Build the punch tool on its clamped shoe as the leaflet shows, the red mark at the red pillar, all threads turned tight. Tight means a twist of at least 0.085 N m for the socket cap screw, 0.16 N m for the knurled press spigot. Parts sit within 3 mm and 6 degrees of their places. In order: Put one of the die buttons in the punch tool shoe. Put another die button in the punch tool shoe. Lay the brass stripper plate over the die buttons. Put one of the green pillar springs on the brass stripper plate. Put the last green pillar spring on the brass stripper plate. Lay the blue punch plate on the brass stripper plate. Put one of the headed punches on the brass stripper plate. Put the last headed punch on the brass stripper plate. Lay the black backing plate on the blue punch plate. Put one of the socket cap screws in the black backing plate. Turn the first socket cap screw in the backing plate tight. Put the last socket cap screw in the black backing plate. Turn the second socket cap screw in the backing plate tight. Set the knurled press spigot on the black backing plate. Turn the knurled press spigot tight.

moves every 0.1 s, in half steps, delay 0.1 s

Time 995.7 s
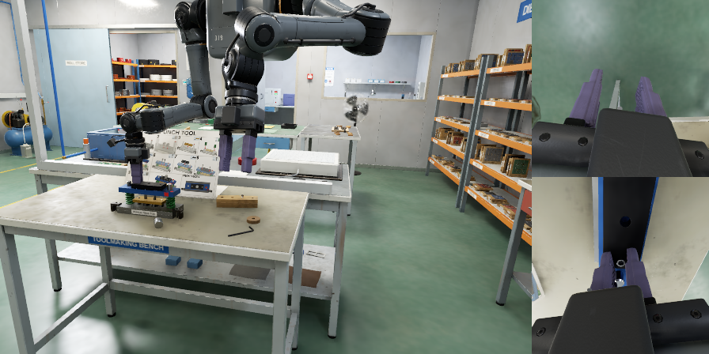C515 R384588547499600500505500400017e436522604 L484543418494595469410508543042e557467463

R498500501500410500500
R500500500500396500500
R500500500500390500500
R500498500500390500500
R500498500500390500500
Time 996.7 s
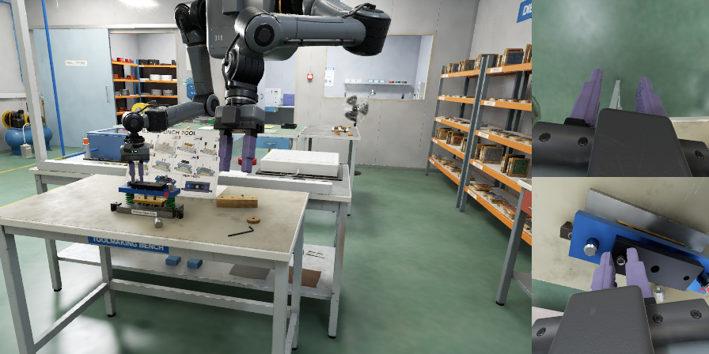C515 R384587547499600500591500540017e437521617 L484543418494595469410508543042e557467463

R501498497500390500500
R500500500500390500500
R499500503500388500500
R500500500499388498500
R501500497500390500500
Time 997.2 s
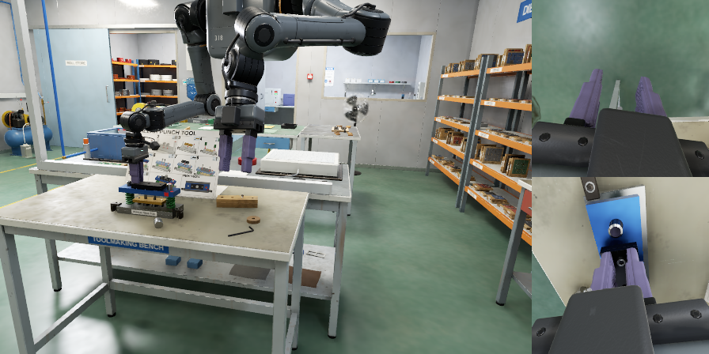C515 R384587547499600500497500600017e438520619 L484543418494595469410508543042e557467463

R501500497500390500500
R498500501502390499500
R500500500502390499500e487502487
R502500499500388500500
R500500500500388500500
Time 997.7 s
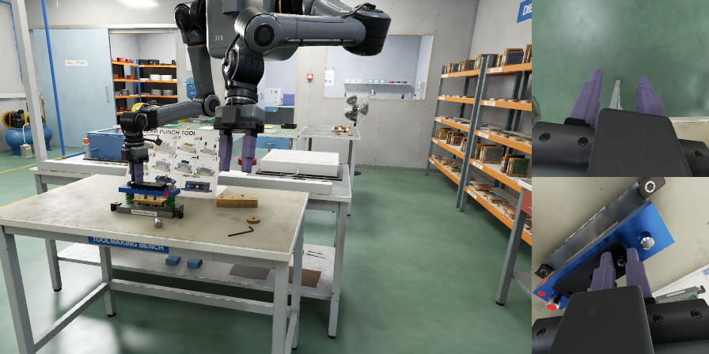C515 R384587547499600500416499555017e436520618 L484543418494595469410508543042e557467463

R500500500500390500500
R500500500502390499500
R500500500502390499500e470504481
R500500500500388500500e470504485
R498500501500388500500e485502490
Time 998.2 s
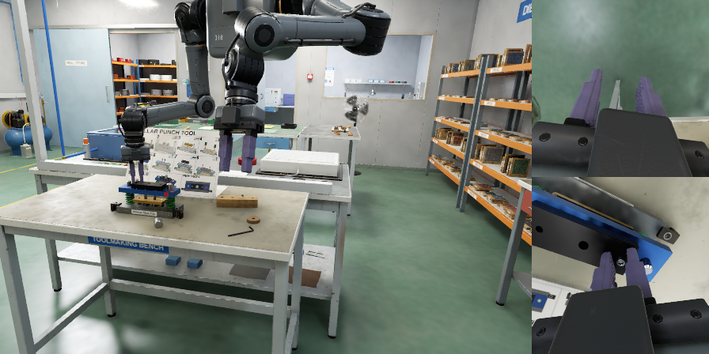C515 R384587547499600500412499452017e430521615 L484543418494595469410508543042e557467463

R501502502502390499500e500502493
R502500499502390499500e502500496
R499500498500392500500e502500499
R500500500500406500500e501500502
R501500502500424500483e501500502
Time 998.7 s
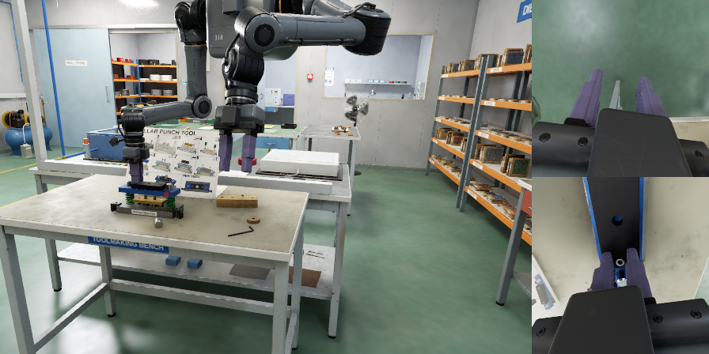C515 R384587547500600500499500400017e428521613 L484543418494595469410508543042e557467463

R500498500500458500500
R498500501500486500500
R500500500
hold
hold
